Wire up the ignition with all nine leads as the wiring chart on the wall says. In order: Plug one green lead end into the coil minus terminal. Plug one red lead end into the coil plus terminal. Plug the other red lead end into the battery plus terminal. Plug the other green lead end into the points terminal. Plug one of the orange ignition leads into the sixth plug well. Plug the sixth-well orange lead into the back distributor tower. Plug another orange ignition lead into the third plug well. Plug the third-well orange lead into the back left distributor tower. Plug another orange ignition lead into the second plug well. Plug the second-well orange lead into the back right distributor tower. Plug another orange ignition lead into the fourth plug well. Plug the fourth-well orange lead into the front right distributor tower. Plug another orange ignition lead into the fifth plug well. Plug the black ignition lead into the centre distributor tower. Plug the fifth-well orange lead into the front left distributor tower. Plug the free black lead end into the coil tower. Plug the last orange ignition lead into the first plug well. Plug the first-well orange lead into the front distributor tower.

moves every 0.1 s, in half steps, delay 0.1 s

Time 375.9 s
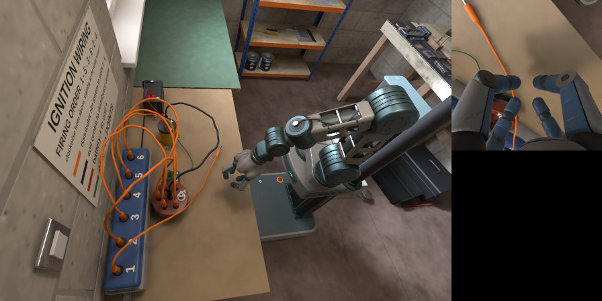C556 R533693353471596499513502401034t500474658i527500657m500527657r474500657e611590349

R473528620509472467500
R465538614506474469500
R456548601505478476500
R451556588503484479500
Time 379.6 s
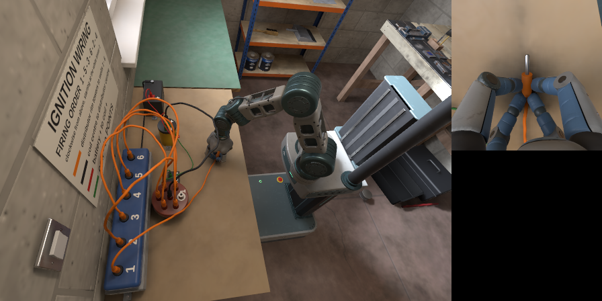C556 R519719386499600500543500410015t500480656i521500656m500514657r486500657e567602368

hold
Rt500518490
hold
R500498500500500500500
R501474498499502502500
R502446492498506508500
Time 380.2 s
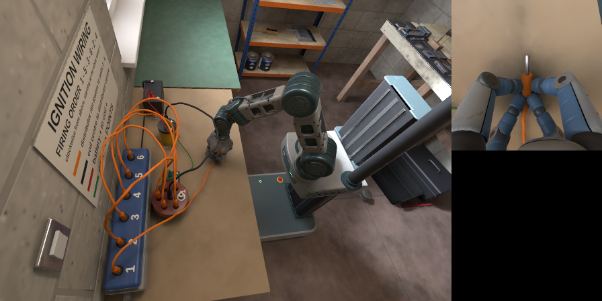C556 R519717386499600500542501409014t500481655i520500656m500514657r486500657e568601368

R506424474495516524500
R509418458491526538500
R508420446488532543500
R503428439485532546500
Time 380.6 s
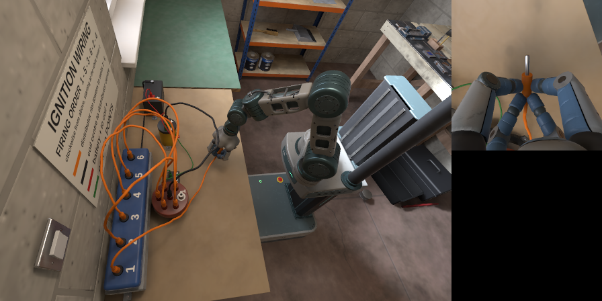C556 R520701379476597497527504404014t500481655i520500656m500514657r486500657e588593360

R495440431480532546500
R493450428478530545500
R490456424477528544500
R488460423474526545500e570502483
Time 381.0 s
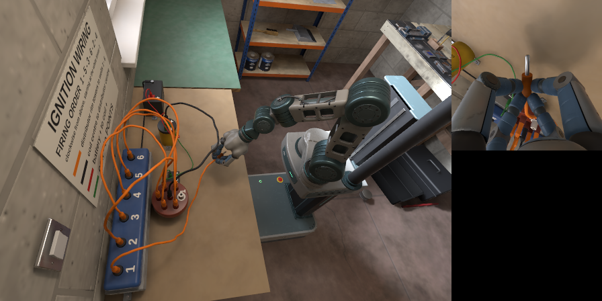C556 R518690363445583493505495400014t500481655i520500656m500514657r486500657e606590352

R488460423471526546500e563506493
R490460424469524545500e549508499
R482462427468522544500e529510499
R477468429466520543500e504514497
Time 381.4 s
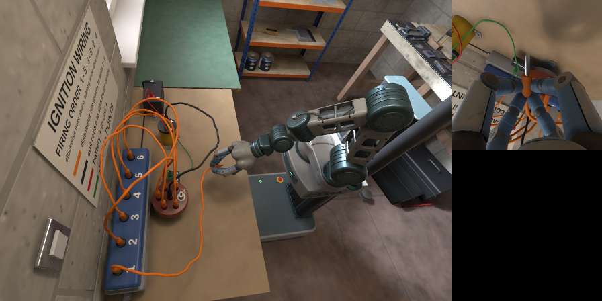C556 R514681348420559489493473404014t500481655i520500656m500514657r486500657e617591351

R471472435465518545500e476520491
R462478444465514545500e450526485
R451486454462512546500e428540479
R446490461461510544500e407546471
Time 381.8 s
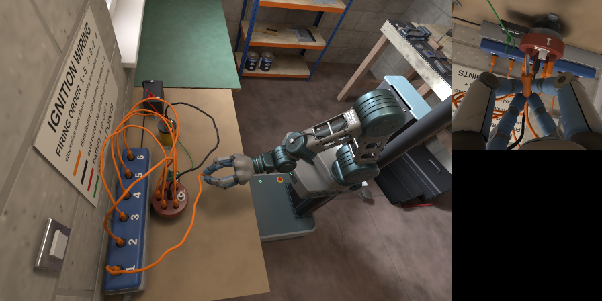C556 R506675336405528487495447415014t500481655i520500656m500514657r486500657e608597349

R444496464465506541500
R439502471469504536500
R441510476479500525500
R445516485489500513500
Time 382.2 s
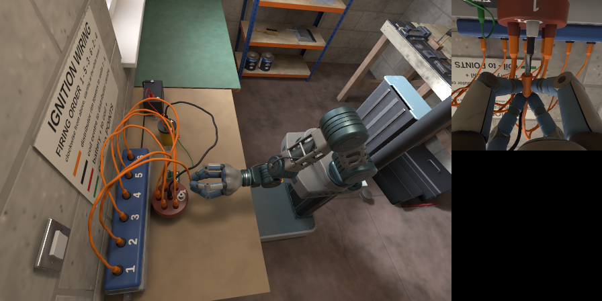C556 R494675329401502486509430429014t500481655i520500656m500514657r486500657e588608341

R461516493
hold
R497502501
hold
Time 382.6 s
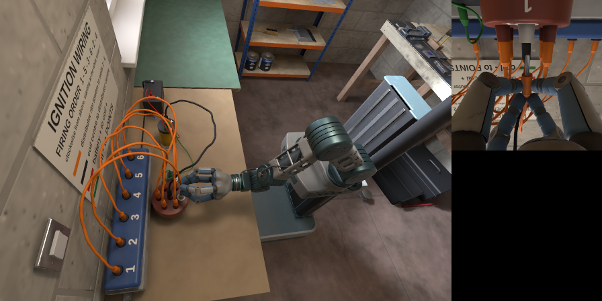C556 R489677328401500486510430430014t500481655i520500656m500514657r486500657e585612340

Re513506504
hold
hold
hold
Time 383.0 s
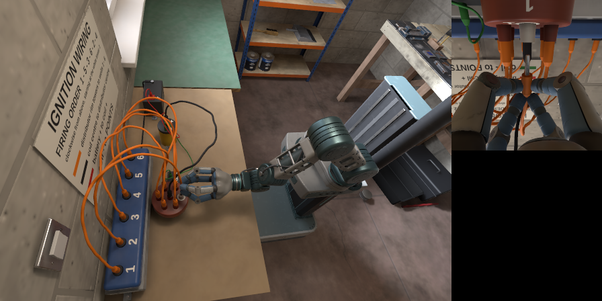C556 R489677328401500487510430430014t500481655i520500656m500514657r486500657e586613340

hold
hold
hold
hold
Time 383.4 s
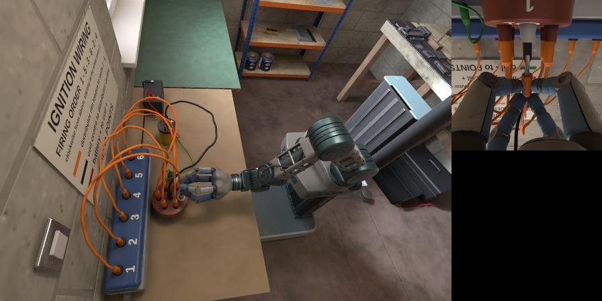C556 R489677328401500487509430430014t500481655i520500656m500514657r486500657e586613340

hold
hold
Re487492496
hold
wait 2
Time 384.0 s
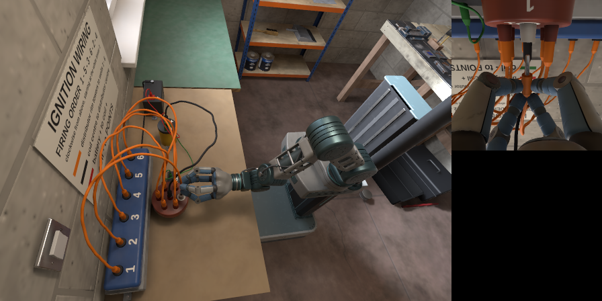C556 R489677328401500487509430429014t500481655i520500656m500514657r486500657e585612340

hold
Re466504459
R496502498499500506500
R492504494500500513500
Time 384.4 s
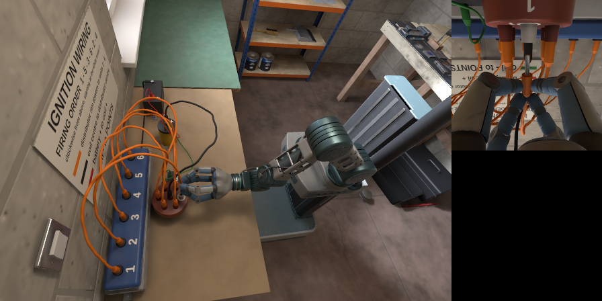C556 R490678328401500486509430430014t500481655i520500656m500514657r486500657e581613335

R496508500501502516500
R499510502501500512500
R496512500501500507500
R496510500
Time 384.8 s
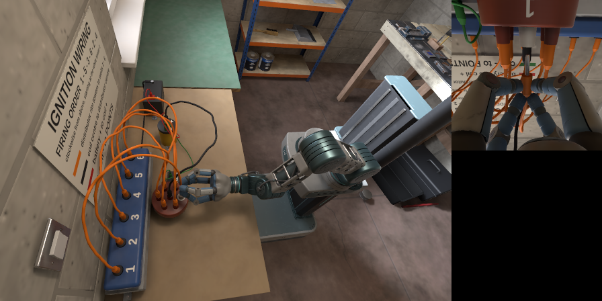C556 R488679328401491486516431429014t500481655i520500656m500514657r486500657e583623334

R502508501
R500512500
R500518500
R500518500
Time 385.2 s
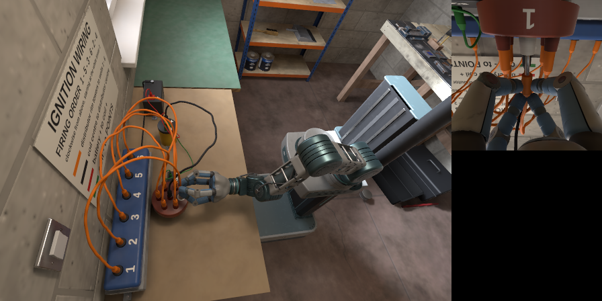C556 R488682328401490486516431429014t500481655i520500656m500514657r486500657e583627334

R500520500
R500518500
hold
hold
